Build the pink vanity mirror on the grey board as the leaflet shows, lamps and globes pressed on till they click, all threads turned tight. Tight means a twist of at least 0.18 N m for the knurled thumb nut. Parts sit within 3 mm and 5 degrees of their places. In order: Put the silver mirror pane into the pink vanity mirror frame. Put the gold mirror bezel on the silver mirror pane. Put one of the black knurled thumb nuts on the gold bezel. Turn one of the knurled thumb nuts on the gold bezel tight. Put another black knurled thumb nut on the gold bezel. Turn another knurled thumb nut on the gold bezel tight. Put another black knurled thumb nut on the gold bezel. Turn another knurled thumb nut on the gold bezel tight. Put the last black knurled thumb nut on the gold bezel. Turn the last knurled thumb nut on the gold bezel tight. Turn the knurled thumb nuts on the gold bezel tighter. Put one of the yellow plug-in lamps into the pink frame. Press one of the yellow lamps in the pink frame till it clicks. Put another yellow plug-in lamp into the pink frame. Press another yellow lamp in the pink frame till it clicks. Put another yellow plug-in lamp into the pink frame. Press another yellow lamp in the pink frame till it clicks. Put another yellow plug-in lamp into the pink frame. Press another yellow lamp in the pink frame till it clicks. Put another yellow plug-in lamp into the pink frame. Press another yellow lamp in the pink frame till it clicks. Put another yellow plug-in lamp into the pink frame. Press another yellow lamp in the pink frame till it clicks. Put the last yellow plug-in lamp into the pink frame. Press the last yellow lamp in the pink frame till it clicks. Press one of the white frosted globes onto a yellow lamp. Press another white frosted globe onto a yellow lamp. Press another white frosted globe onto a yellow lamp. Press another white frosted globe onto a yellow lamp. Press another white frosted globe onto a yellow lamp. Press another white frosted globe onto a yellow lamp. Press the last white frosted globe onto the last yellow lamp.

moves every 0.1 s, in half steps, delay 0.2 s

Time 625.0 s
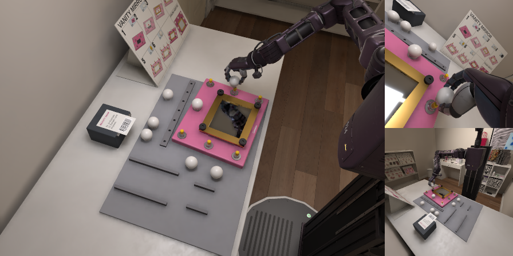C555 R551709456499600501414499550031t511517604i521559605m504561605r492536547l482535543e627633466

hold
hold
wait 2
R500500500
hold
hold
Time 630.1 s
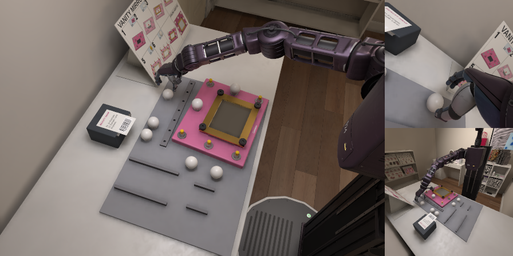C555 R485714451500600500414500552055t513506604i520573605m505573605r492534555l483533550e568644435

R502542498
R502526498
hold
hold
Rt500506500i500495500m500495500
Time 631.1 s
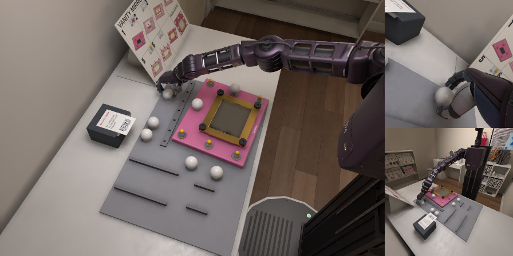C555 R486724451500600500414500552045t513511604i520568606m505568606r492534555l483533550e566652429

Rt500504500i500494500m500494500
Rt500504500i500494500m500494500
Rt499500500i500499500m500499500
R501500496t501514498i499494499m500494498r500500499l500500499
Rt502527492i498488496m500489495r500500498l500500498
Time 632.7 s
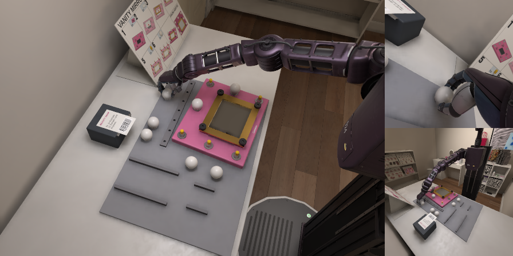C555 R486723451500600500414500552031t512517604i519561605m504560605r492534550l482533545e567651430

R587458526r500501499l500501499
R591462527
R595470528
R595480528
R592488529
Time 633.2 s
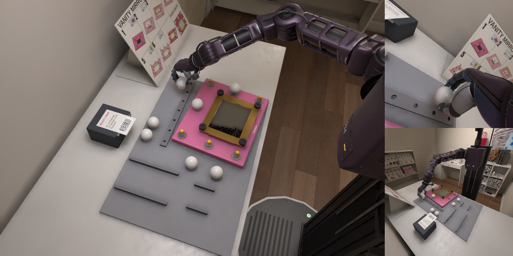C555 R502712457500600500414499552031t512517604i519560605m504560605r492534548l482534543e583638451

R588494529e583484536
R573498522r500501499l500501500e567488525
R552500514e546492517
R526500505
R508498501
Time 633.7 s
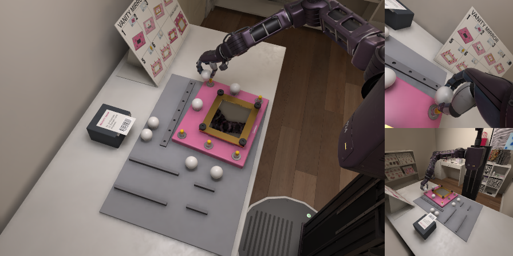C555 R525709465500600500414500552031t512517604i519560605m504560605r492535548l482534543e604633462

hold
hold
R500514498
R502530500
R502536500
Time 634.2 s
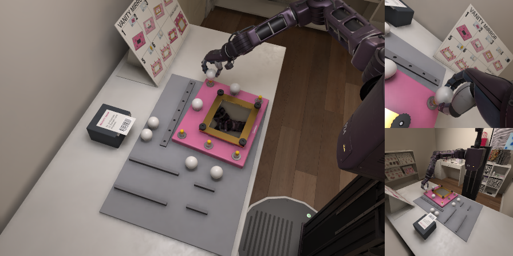C555 R528709466500600500414500552031t512517604i519560605m504560605r492535547l482535543e607633463

R502532500
R502526498
R500522498
R500522498
R502524498
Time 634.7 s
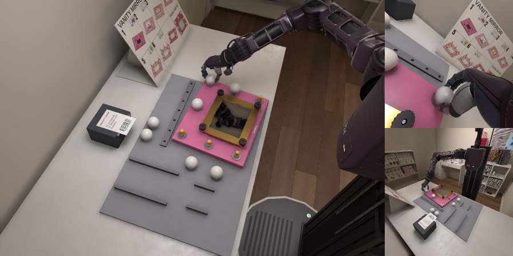C555 R528717466500600500414500552031t513517604i519560605m504560605r492535547l482535543e605637462

R502524498
R502520498
R502506498
R502492498
R500492498
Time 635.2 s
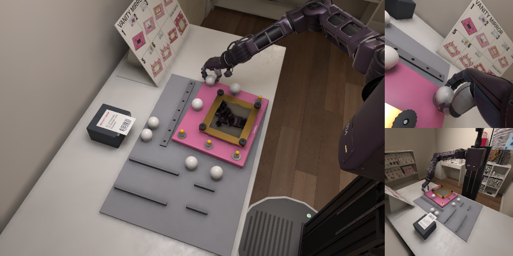C555 R528718466499600500414499552031t512517604i519560605m504560605r492535547l482535543e605638462

R500492498
hold
hold
hold
hold
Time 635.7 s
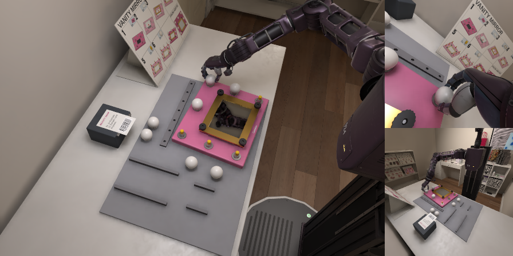C555 R528717466500600500414500552031t513516604i519560605m504560605r492535547l482535543e606637462

R500480498
R501462496e509478504
R501450496e507472505
R498452489
R487462463
R471474436
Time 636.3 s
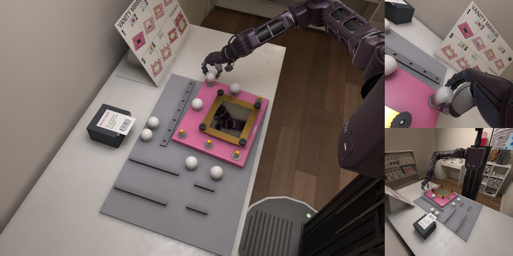C555 R528712466500600500414500552031t513516604i519560605m504560605r492535547l482535543e607633463

R463484414
R461488405
R459490403e438502474
R459492401e434500470
R459498403e432506463
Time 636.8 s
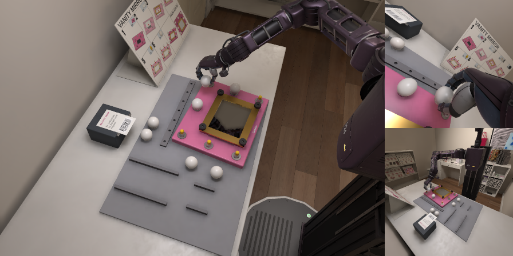C555 R521704450500600500414500552031t513516604i519560605m504560605r492535547l482535543e599633460

R459504403e431514457
R459510403e430516450
R461516403e431516444
R461518403
R464518410
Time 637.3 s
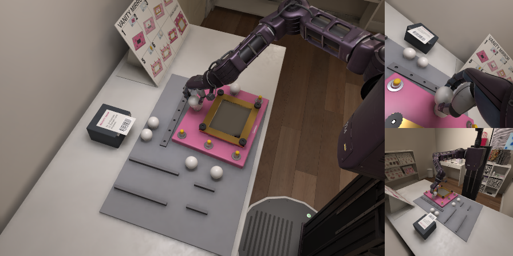C555 R511704427500600500414500552031t513516604i519560605m504560605r492535547l482535543e581635450

R471514425
R479508447
R491504472
Rt503535486m500483493r500501500
hold
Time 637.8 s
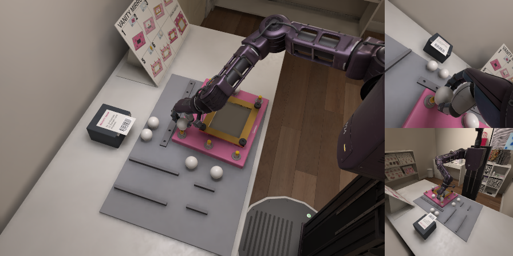C555 R501709404501600500414501552031t513516604i519560605m504560605r492535547l482535543e568640436

hold
hold
R500514498
R502530498
R502536500
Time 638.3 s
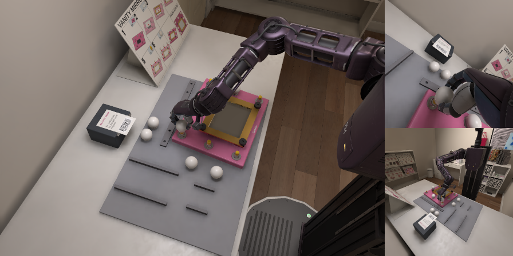C555 R501709403500600500414500552031t512517604i519560605m504560605r492536547l482535543e567640435

R502532498e498514491
R502528498
R502524498
R502522498
R502524498
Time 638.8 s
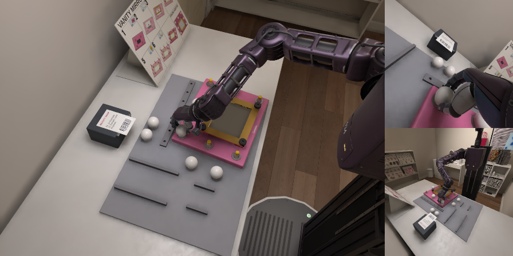C555 R501716403500600500414500552031t512517604i519560605m504560605r492536547l482535543e567645433

hold
R502520498
R500506498
R502492498
R502490498
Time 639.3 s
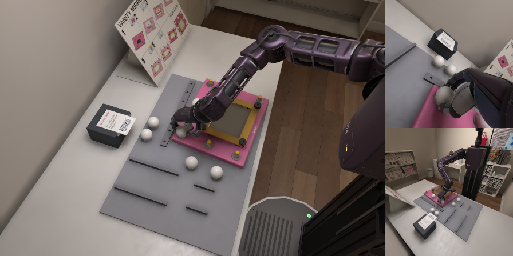C555 R501718403499600500414499552031t511516604i519560605m504560605r492536547l482535543e567646433

hold
hold
hold
R500498498
hold
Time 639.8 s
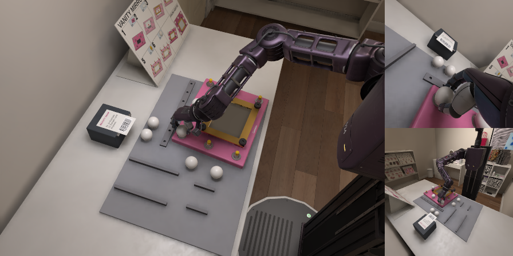C555 R501717403500600500414500552031t512516604i519560605m504560605r492536547l482535543e567645434

R500490498
R500474498
R503458496
R503452496e498464510
R514460490500494500500e505472515
R534478482500484500500e512482521
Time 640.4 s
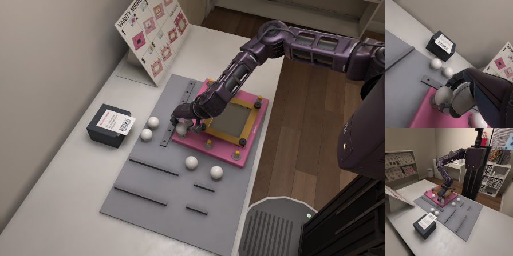C555 R501712403500600500414500552031t512516604i519560605m504560605r492536547l482535543e567643435

R553494475500476500500
R564502471500470500500
R569506468500466500500
R569508466500466498500
R559506468500472498500
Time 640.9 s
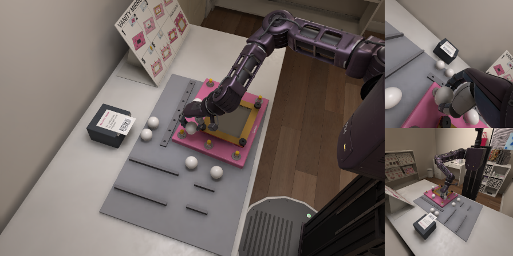C555 R511707399500600500407500538031t512516604i519560605m504560605r492536547l482535543e571638441

R545504476500478500500e514500513
R527504487500486500500e507494507
R513502494e505498505
hold
hold
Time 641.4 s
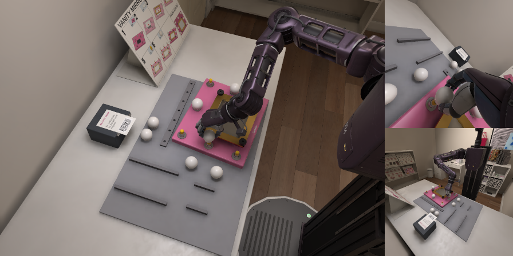C555 R524709393500600500401500515031t512516604i519560605m504560605r492536547l482535543e576639445

hold
R500516498
R500530498
R500536498
R500532498
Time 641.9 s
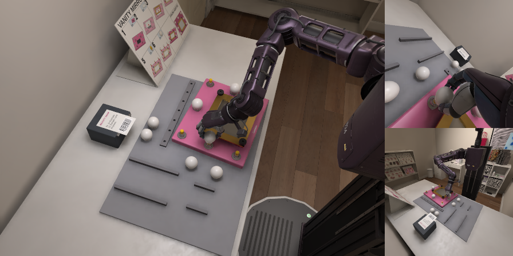C555 R524711393500600500401500515031t512516604i519560605m504560605r492536547l482535543e576640445

R502528498
R502524498
R500522498
R502524498e499510496
R502526498
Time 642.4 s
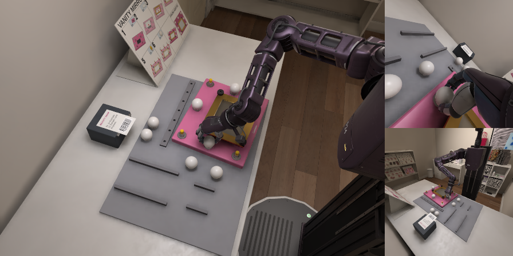C555 R524718393500600500401500515031t511516604i519560605m504560605r492536547l482535543e577645444

R500520498
R500506498
R500492498
R500490498
hold
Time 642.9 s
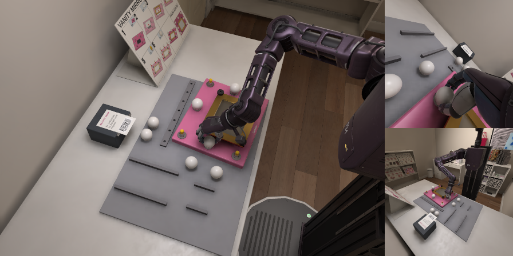C555 R524718393500600500401500515031t511516604i519560605m504559605r492536547l482535543e576645444

hold
R500494498t502519496i499491498m500491497
R500496498t499500500i500499500m500499500
Rt500498500i500502500m500502500
Rt500497500i500504500m500504500
R502480498t501491500i500511500m500511500r500500501l500500501
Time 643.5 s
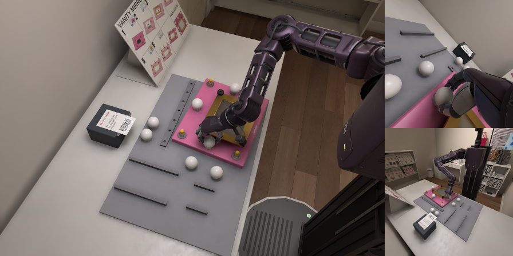C555 R524718393500600500401500515034t511514604i519561605m504560605r492536547l482535543e576645444

R499464494t501489500i500512500m501512500r500499504l500500503
R480466474t501493500i500508500m501508500r500499503l500499503e477480483
R459482450t501498500r500498505l501498505e455486459
R445498435t501502500r500500503l501498503
R441510432r500501503
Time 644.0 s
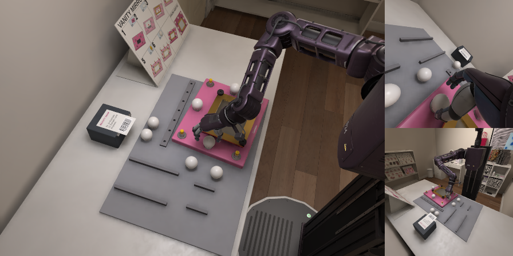C555 R522712390500600500401500515056t512504604i519573605m505572605r492535550l482535546e575641443

R453512445r500500502l500500501
R469508460l500500502
R484504479
Rr500499501
hold
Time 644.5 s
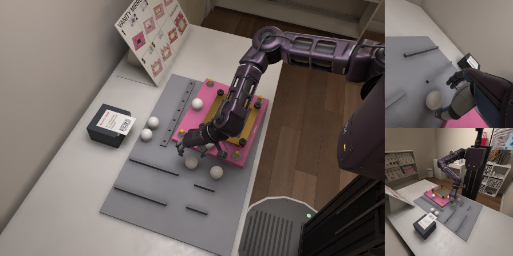C555 R509714376500600500401500515054t513506604i519573605m505572605r492534554l482533549e564644429

hold
hold
R503520496
R503540496e500520490
R500548498
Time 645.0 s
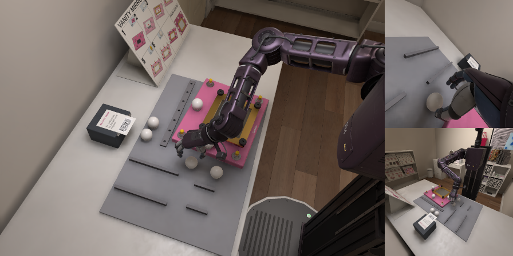C555 R509714376500600500401500515054t513506604i519573605m505572605r492534555l482533550e563644428

R500542498
R502526498
hold
R500500498
Rt500505500i500495500m500495500
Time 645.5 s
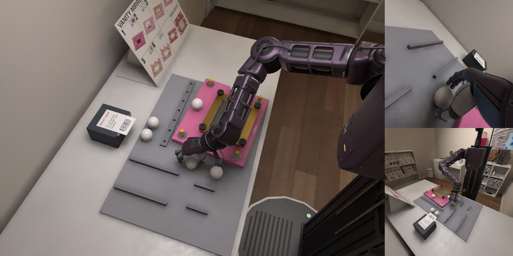C555 R509724376500600500401500515054t513506604i519573605m505572605r492534555l482533550e564650425

hold
Rt500505500i500495500m500495500
Rt500505500i500495500m500495500
Rt500504500i500495500m500495500
Rt500504500i500495500m500495500
Rt500504500i500495500m501495500
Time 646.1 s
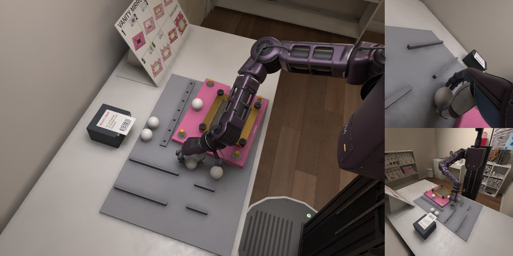C555 R509724376500600500401500515043t513511604i519567605m505567605r492534555l482533550e564650425

Rt500504500i500495500m501495500
Rt500499500i500501500m500495500
Rt501513498i500495499m500495498r500500499l500500499
Rt502527493i499488497m499490496r500500498l500500498
Rt503532490i499485497m499487495r500500497
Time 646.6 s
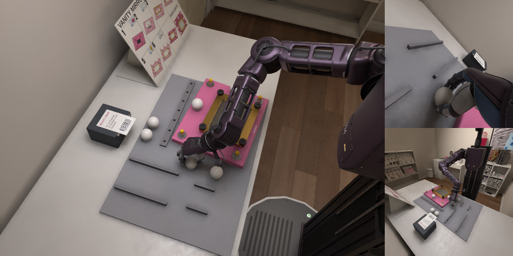C555 R509724376500600500401500515036t513513605i520562606m506561606r492534555l482533550e564650425

Rt501524493i499488497m499489496l501500498
Rt501525493i498486497m500486495r500500498l501500498
Rt501526492r500500498
Rt502527492r500500498l500500498
Rt502528491i499486496m500485495r500500498l500500498
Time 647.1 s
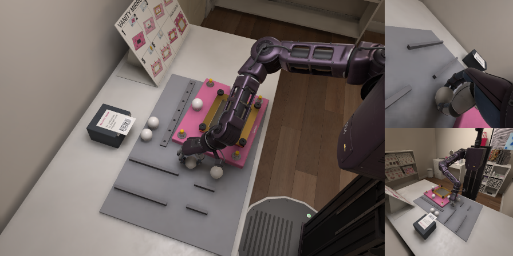C555 R509724376500600500401500515032t513516604i520561605m504561605r492534552l483533548e564650425

R500496498t502529491i499485496r500500498
R500476502t502529490r500500498l500500498
R496454511t502530490i498485496m500484494r499501498
R488440541t503531490l500501499e508452536
R479440571t503531489i497484496l500501499e517444550
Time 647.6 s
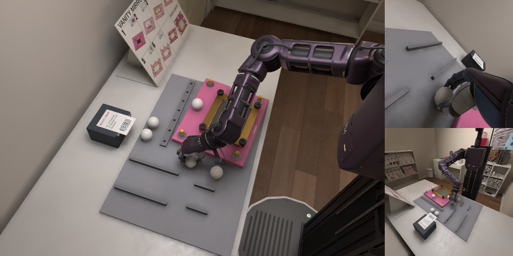C555 R509721376500600500401500515032t513516604i521560605m505560605r492533549l482533545e564649426

R471452590t503532489m499483494r500501499e527452554
R470468596e530466548
R475484579t503533488i498483495m499483493r500501499l500501499e522478533
R481494558t503535487i498482495m499482493r500501499
R491498529
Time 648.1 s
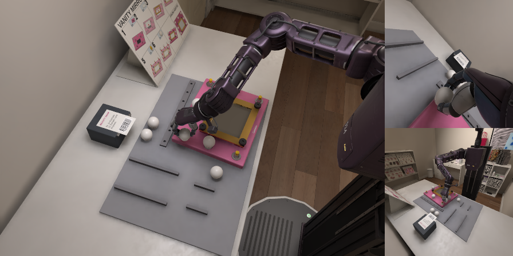C555 R503709397500600500401500515032t513516604i520560605m506560605r492535547l482534543e568638437

Rr500501500
R500498500
hold
R500502498
R502516498
R502530498
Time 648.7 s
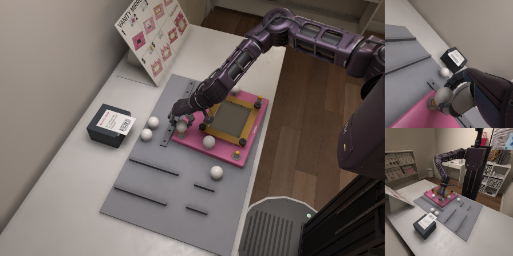C555 R501709403500600500401500515031t513516605i521560605m506560605r492536547l482535543e570636440

R502534498
R502532498
R502528498
R503524496t504535487
R500520498
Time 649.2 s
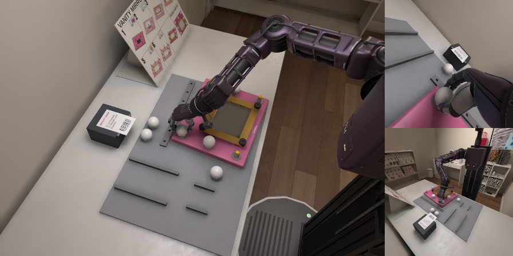C555 R501717403500600500401500515031t513516605i521560605m506560605r492536547l482535543e570641439

R500524498
R500524498
R502522498
R502508498
R500492498e499486504
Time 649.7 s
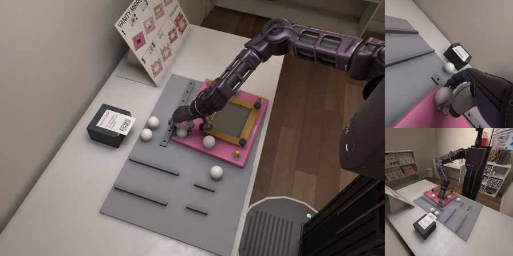C555 R501718403499600500401499515031t513516605i520559605m505560605r492536547l482535543e570643438

R500492498
hold
hold
hold
hold
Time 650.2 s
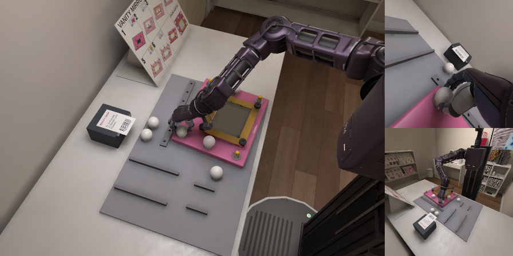C555 R501717403500600500401500515031t513516605i521560605m505560605r492536547l482535543e570642438

hold
R500480498
R502460498
R502450498
R505452505
R515462531500498500500
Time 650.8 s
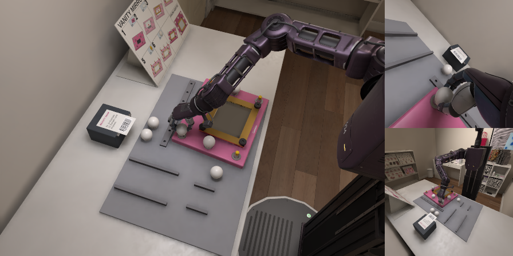C555 R501713403500600500401500515031t513516605i521560605m505560605r492536547l482535543e570639439

R527474560500496500500t502535486e541472544
R538482580500494500500e552470550
R540486589500494500500
R542490591500494498500
R542494591500494498500
